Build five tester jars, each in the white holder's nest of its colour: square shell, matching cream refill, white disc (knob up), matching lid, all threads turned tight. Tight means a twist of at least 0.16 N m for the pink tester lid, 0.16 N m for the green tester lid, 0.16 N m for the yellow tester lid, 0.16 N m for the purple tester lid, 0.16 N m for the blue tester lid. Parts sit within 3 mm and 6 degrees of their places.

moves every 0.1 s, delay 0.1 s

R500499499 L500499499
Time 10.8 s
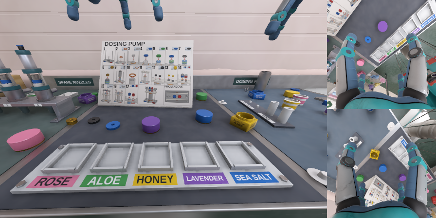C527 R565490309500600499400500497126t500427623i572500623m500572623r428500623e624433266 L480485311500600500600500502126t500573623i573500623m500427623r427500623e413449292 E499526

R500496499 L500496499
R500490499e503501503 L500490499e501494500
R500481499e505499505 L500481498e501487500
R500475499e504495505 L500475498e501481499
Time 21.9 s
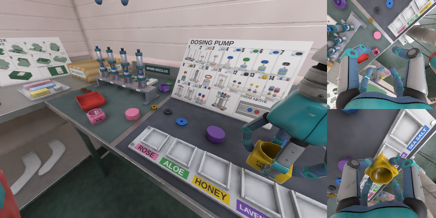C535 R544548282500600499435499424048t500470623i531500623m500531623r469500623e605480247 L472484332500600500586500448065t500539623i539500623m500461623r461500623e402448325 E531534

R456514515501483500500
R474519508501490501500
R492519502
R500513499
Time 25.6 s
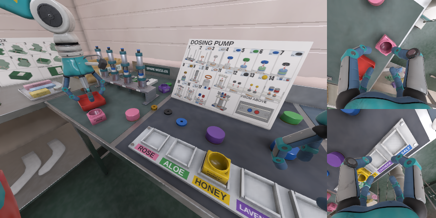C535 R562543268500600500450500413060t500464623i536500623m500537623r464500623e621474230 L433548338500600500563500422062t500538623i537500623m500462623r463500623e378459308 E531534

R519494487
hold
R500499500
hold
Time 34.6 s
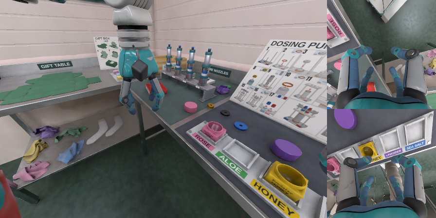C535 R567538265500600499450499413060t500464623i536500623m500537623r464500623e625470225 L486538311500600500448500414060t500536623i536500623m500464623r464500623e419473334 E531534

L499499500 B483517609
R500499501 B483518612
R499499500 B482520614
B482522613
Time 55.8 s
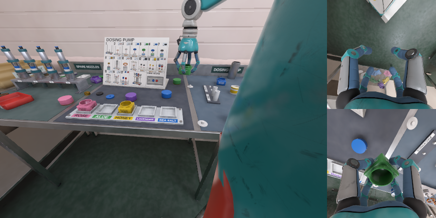C535 R521536381500600500596500472048t500469623i531500623m500530623r470500623e580454351 L419537221500600500581500441060t500536623i536500623m500464623r464500623e391471156 E446534

R442505476500463500500i483497494m501485495r516497495e461512517
R441504476500463500500i483497494m501485495r516497495
R441505476500464500500i483497494m501485495r516497495
R440505476500463501500i483497494m501485495r516497495
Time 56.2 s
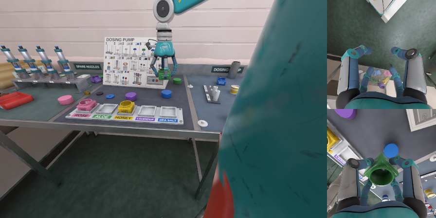C535 R498538372500600500598500520048t500469623i531500623m500530623r470500623e567458356 L419537221500600500581500441060t500536623i536500623m500464623r464500623e391471156 E446534

R442504476500463501500i483497494m501485495r516497495
R442504476500463500500i483497494m501485495r516497495
R441504476500463500500i483497494m501485495r516497495
R441505476500463500500i483497494m501485495r516497495e442512493
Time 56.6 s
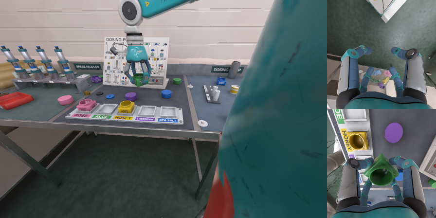C535 R470541361500600500568500574048t500469623i531500623m500530623r470500623e539467359 L419537221500600500581500441060t500536623i536500623m500464623r464500623e391471156 E446534

R442506476500463500500i483497494m501485495r516497495
R444508477500464500500i483497494m501485495r516497495
R451514479500468501500i483497494m501485495r516497495
R460520483500474501500i483497494m501485495r516497495
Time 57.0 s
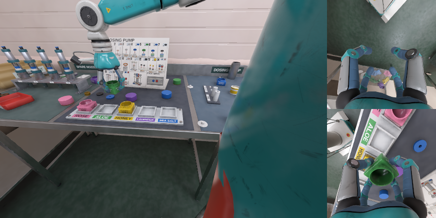C535 R446547351500600499522501598048t500469623i531500623m500530623r470500623e515473352 L419538221500600500581500441060t500536623i536500623m500464623r464500623e391471156 E446534

R478523490501485501500i483497494m501485495r516497495
R493521497i483497494m501485495r516497495
R501513500500499500500i483497494m501485495r516497495
R502504500i483497494m501485495r516497495
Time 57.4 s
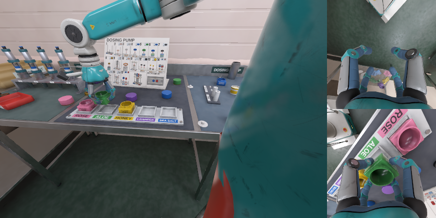C535 R440555349500600500508500600048t500469623i531500623m500530623r470500623e509479348 L419538221500600500581500441060t500536623i536500623m500464623r464500623e391471156 E446534

R501500499i483497494m501485495r516497495
Ri483497494m501485495r516497495
Ri483497494m501485495r516497495 L501499500
R502498500i483497494m501485495r516497495
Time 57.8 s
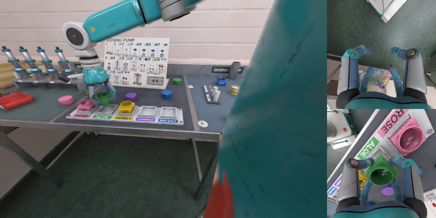C535 R440556349500600500508500600048t500469623i531500623m500530623r470500623e509480348 L419538221500600500581500441060t500536623i536500623m500464623r464500623e391471156 E446534

R502499500i483497494m501485495r516497495
R502502498500499500500i483497494m501485495r516497495
R503505497500497500500i483497494m501485495r516497495
R503508497i483497494m501485495r516497495
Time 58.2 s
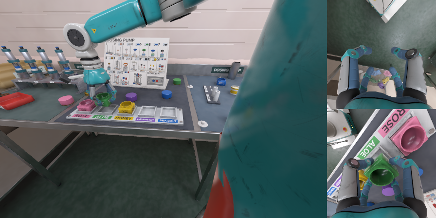C535 R440557349500600500506500600048t500469623i531500623m500530623r470500623e509480348 L419538221500600500581500441060t500536623i536500623m500464623r464500623e391471156 E446534

R503508499i483497494m501485495r516497495
R501508499i483497494m501485495r516497495
R501508500i483497494m501485495r516497495
R501507500i483497494m501485495r516497495
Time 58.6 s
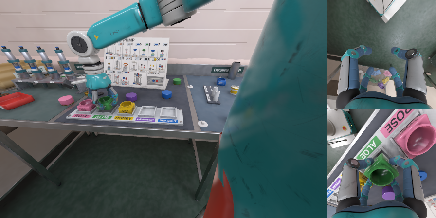C535 R441562348500600500506500600048t500469623i531500623m500530623r470500623e509483348 L419538221500600500581500441060t500536623i536500623m500464623r464500623e391471156 E446534

R501505500t500513496i483497494m501485495r516497495
R500503499i483497494m501485495r516497495
R500503499i483497494m501485495r516497495
Rt500512496i482497494m501485495r516497495
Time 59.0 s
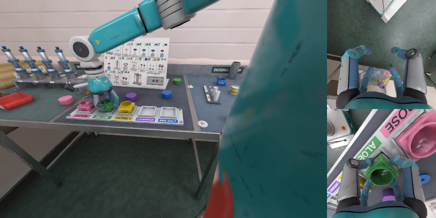C535 R441564348500600500506500600048t500469623i531500623m500530623r470500623e508484347 L419538221500600500581500441060t500536623i536500623m500464623r464500623e391471156 E446534

Ri483497495m501485496r516497495
Ri483497495m501485496r516497495
Ri483497495m501485496r516497495
Rt500509497i487497496m501489497r512497496
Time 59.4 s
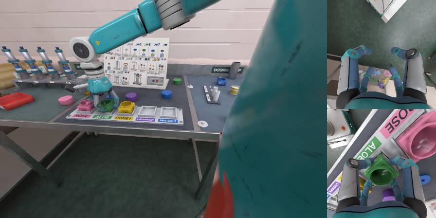C535 R441564348500600500506500600048t500469623i531500623m500530623r470500623e508484347 L419538221500600500581500441060t500536623i536500623m500464623r464500623e391471156 E446534

Rt500503499i496499499m500496499r504499499
R501499500500501500500t500499500i501500500m500501500r499500500
R501499500500502500500t500498500i502500500m500502500r498500500
Rt500497500i503500500m500503500r497500500
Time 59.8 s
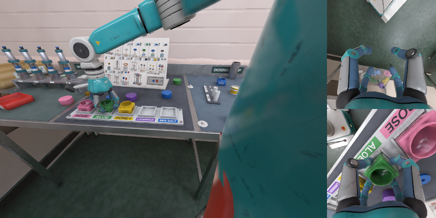C535 R441564348500600500507500600051t500467623i532500623m500532623r468500623e508484347 L419538221500600500581500441060t500536623i536500623m500464623r464500623e391471156 E446534

R501495499500500500500t500497500i503500500m500504500r497500500
R501488500500498500500i503500500r497500500
R504475501i503500500m500503500
R512466503500501500500r498500500
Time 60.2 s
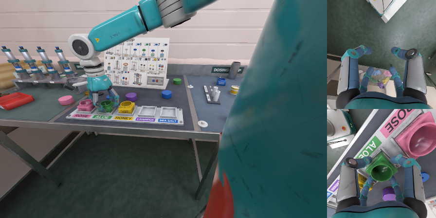C535 R442559349500600500506500600058t500464623i536500623m500535623r465500623e510481348 L419538221500600500581500441060t500536623i536500623m500464623r464500623e391471156 E446534

R533469508500505500500t500499500
R553477514500507500500
R565485518500509500500
R567489518500509500500
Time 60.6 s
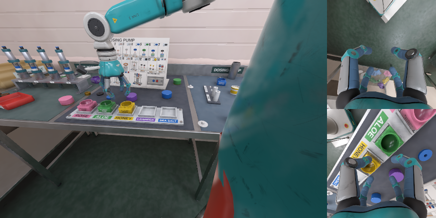C535 R461549354500600500515500599059t500464623i537500623m500536623r464500623e530472357 L419538221500600500581500441060t500536623i536500623m500464623r464500623e391471156 E446534

R567493518500509500500
R566494518500509500500
R568494519500509499500e559480497
R568494518499509499500e556479492
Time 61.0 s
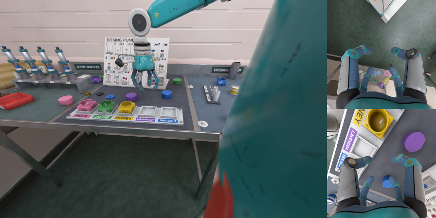C535 R490547362500600501528500596059t500464623i537500623m500536623r464500623e556464359 L419538221500600500581500441060t500536623i536500623m500464623r464500623e391471156 E446534

R567494517499509500500
R568494518500510500500
R567494518500509500500
R568494519500509499500
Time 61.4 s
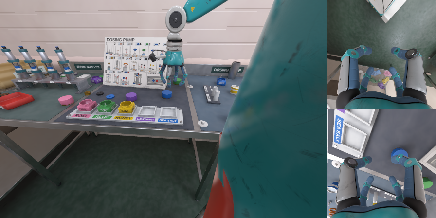C535 R518544370499600500542500591059t500464623i537500623m500536623r464500623e579456352 L419537221500600500581500441060t500536623i536500623m500464623r464500623e390471156 E446534

R566494518500509499500
R566494518500509500500
R567495518500509500500
R568495518500509500500
